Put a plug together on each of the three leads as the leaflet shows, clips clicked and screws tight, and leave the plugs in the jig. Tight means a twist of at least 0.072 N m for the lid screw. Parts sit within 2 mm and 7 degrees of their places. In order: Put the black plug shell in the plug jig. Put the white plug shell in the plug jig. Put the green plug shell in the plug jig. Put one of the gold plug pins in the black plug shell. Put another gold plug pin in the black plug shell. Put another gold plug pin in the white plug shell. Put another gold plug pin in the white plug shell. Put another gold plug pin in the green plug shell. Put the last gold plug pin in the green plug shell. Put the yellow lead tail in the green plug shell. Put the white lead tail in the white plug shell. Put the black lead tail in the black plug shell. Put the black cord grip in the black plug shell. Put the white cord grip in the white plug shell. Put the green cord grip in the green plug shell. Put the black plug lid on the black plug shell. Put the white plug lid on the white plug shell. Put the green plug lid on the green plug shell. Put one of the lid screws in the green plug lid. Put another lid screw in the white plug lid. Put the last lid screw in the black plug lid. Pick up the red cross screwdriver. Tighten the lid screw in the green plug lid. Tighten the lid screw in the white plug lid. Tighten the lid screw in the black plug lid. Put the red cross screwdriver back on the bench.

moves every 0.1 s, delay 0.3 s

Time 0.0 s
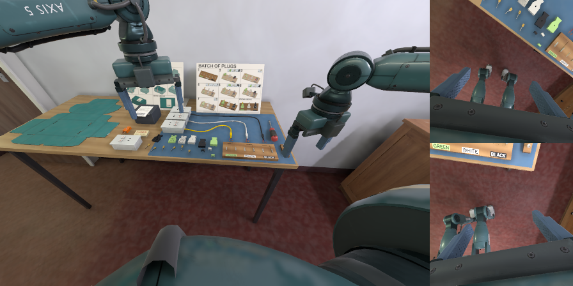C542 R565575326500600500597500525110e621512276 L462550337499600500597501525110e411506284 E485542

hold
B501499499
B504495495
B509489491
B513484486
B517479482
B521475477
B524471475
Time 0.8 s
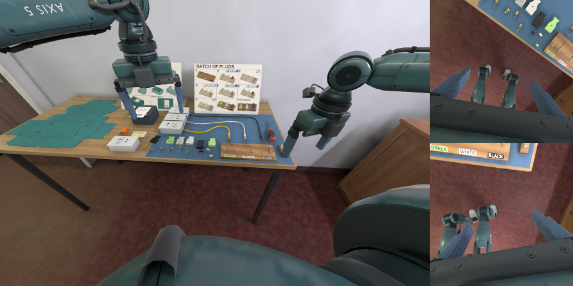C542 R565574326501600500597499525110e621512277 L462550337500600500597500525110e411506284 E485542

B526468472
B528465469
B529463467
B531462466
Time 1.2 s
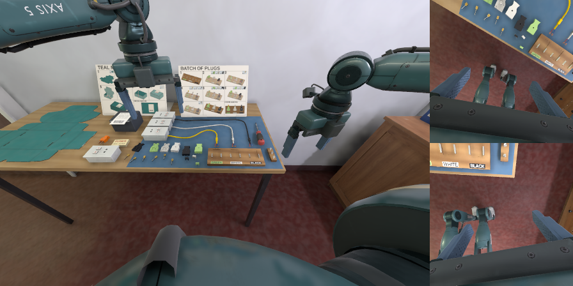C542 R565575326501600500597500525110e621512276 L462550337499600500597501525110e411506284 E485542

B531462466
B531462467
B529463468
B527465470
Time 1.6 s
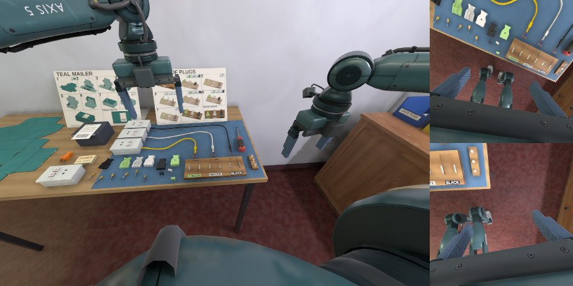C542 R565575326500600500597500525110e621512276 L462550337499600500597501525110e411506284 E485542

B526468472
B524471474
B520476478
B516480482
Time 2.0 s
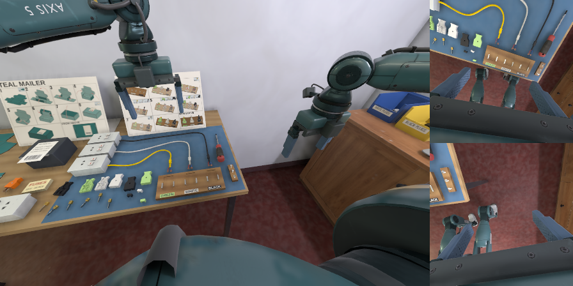C542 R565575326500600500597500525110e621512276 L462550337499600500597501525110e411506283 E485542

B513484486
B509489490
hold
hold
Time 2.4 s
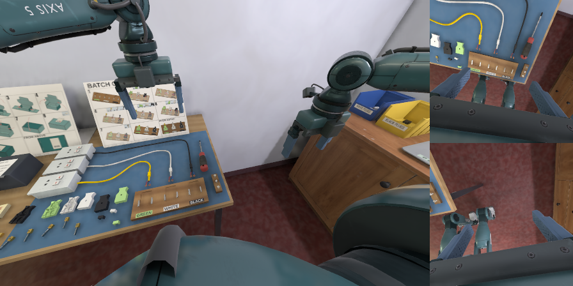C542 R565575326500600500597500525110e621512276 L462550337499600500597501525110e411506283 E485542

hold
hold
hold
E504501
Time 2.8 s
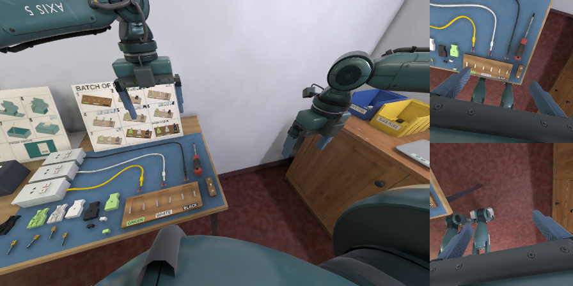C542 R565575326500600500597500525110e621512276 L462550337499600500597501525110e411506283 E485542

E523504
E554510
E587515
E610519
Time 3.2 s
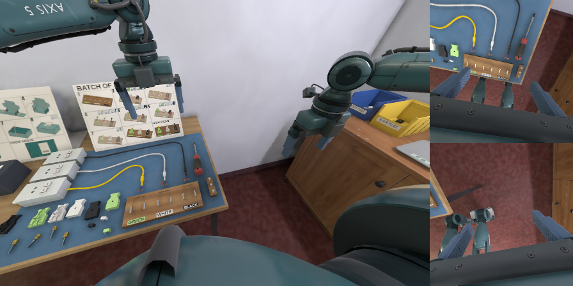C542 R565575325500600500597500525110e621512276 L463550337499600500597501525110e411506284 E485542

E614520
E599518
E568512
hold
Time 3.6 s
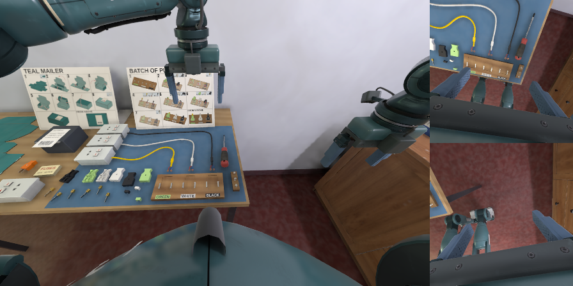C545 R590574302500600500600500495110e629511238 L496549344499600500600501495110e430505308 E502545

hold
hold
hold
hold
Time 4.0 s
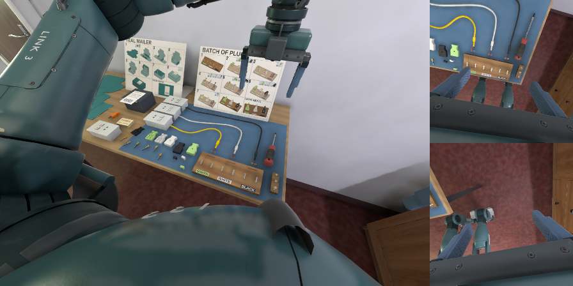C548 R609573268500600500592500461110e623510194 L534548339500600500592501461110e461504327 E522548

hold
L493503502500498500460
L485507505500495500460
L474511509500492500460
L466515512500490500464
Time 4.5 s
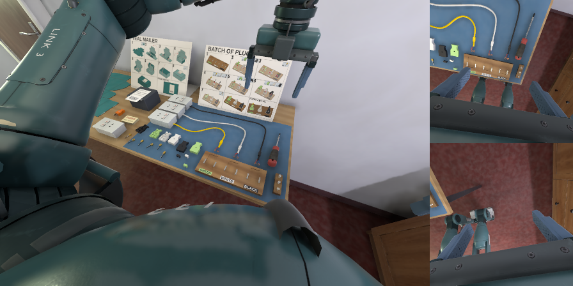C549 R609572266500600500591500460110e623510192 L536548338500600500592501460110e462504328 E523549

L459519515500488500500
L453521517500486500500
L450522517500485500500e454509499
L450523517499485500500
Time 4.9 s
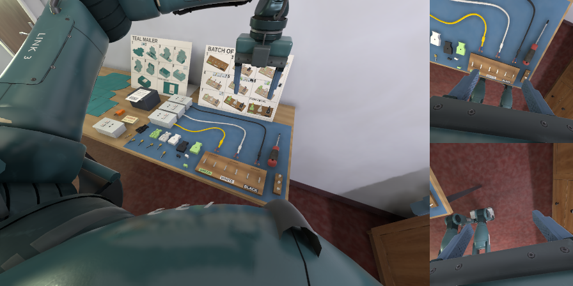C549 R609572266500600500591500460110e623510192 L524553342500600501596501472075e452506330 E523549

L450522517500484500500
L450523517500484501500
L451522517500485501500
L451522517500485500500
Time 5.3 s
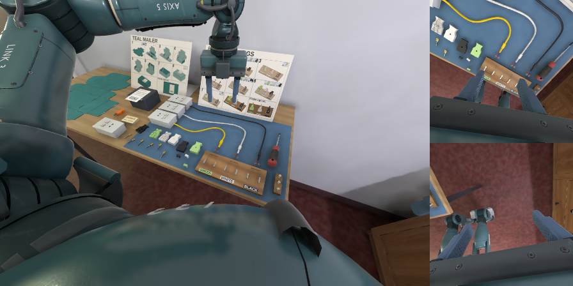C549 R609572266500600500591500460110e623510192 L503563350500600500600500493062e433510331 E523549

L450522517500485500500e465513486
L450522517500485501500e468512485
L451521517500485500500e470513484
L450523517500485500500
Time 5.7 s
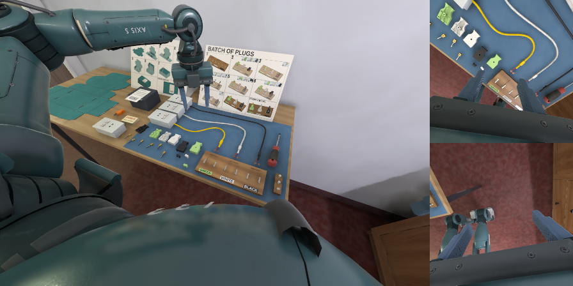C549 R609572266500600500591500460110e623510192 L482572358500600500599500516062e415518327 E523549

L450523518500485501500
L450522517500485501500
L450522517500485500500
L450522517500485500500
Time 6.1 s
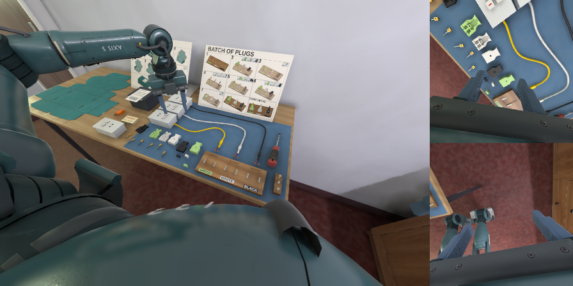C549 R609573266500600500591500460110e623510192 L461582365500600500593500538062e402524320 E523549

L450522517500485500500
L451522517501485501500
L451522517500485501500
L451522517500485500500e497505497
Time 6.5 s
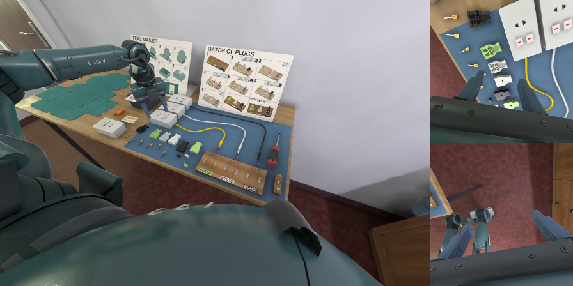C549 R609573266500600500591500460110e623510192 L440591373500600500582500557062e394530314 E523549

L456519515501486500500e499503500
L464516512501489500500e500502500
L475513508500492501500
L486510506500496501500
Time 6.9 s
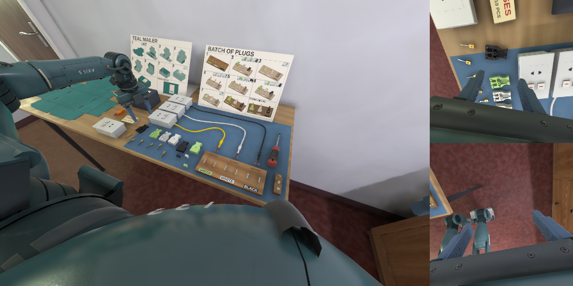C549 R609572266500600500591500460110e623510192 L419601380500600499567500574062e391533312 E523549

L494506503
hold
hold
hold
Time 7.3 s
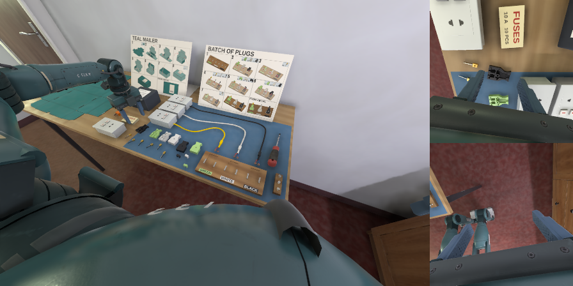C549 R609572266500600500591500460110e623510192 L410606384500600500560500580062e392534313 E523549

L503506498
L506513496
L506517495
L506517495
